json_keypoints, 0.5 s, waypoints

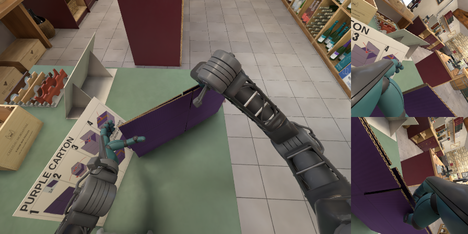R 535 -301 328, 4 -50 -86, 99 16 -5, 6, tips 14 37 124, 18 59 124, 4 58 125, -13 57 121. L 513 11 287, 46 -86 -22, -80 -51 31, 96, tips 15 36 107, 21 -130 107, 4 -130 108, -13 -131 104. Base. Head -25 58. Camera 222 -29 755, 48 -22 -85, -42 -91 0
{"right": {"points": [530.2, -240.9, 431.5, 521.6, -303.4, 328.6, 547.5, -299.2, 327.3], "thumb": [13.9, 37.4, 123.6], "index": [18.4, 59.2, 123.9], "middle": [4.0, 58.2, 125.1], "ring": [-12.9, 56.8, 121.4]}, "left": {"points": [457.1, 113.6, 313.8, 466.2, -19.1, 305.1, 559.3, 40.3, 269.6], "thumb": [15.3, 36.3, 106.6], "index": [20.9, -129.9, 106.9], "middle": [3.8, -130.4, 108.0], "ring": [-12.7, -130.8, 104.5]}, "base": [0.0, 0.0, 0.000], "head": [-0.437, 1.014]}

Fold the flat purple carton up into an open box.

{"right": {"points": [529.3, -240.8, 431.9, 524.8, -302.9, 328.8, 544.5, -299.6, 327.8], "thumb": [15.7, 72.3, 104.9], "index": [19.8, 43.5, 117.1], "middle": [4.8, 45.3, 118.5], "ring": [-12.2, 51.9, 119.4]}, "left": {"points": [473.7, 85.9, 291.1, 475.5, -47.0, 282.4, 571.7, 7.2, 246.9], "thumb": [15.2, 22.9, 117.2], "index": [20.9, -106.8, 123.9], "middle": [3.9, -107.7, 124.5], "ring": [-12.6, -108.1, 120.4]}, "base": [0.1, 0.2, 0.000], "head": [-0.428, 1.013]}
